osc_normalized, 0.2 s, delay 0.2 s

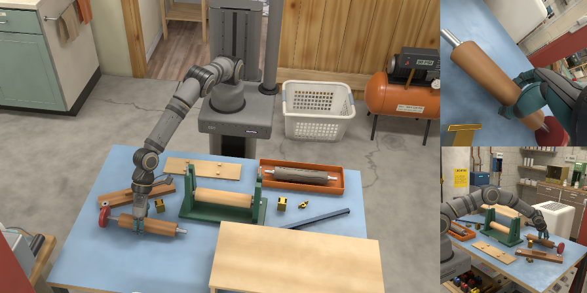R 662 -184 885, -1 -7 -100, 100 -4 0, 41, tips 13 12 105, 20 65 105, 5 65 106. Base. Camera 1471 199 2024, -72 -12 -68, -16 99 0

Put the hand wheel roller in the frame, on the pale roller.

[-0.001, 0.000, -0.003, 0.000, 0.000, 0.000, 0.43, 0.000, 0.031, -0.012, -0.005, -0.003, -0.005, 0.000, 0.001, -0.010, 0.000, 0.000, 0.000]
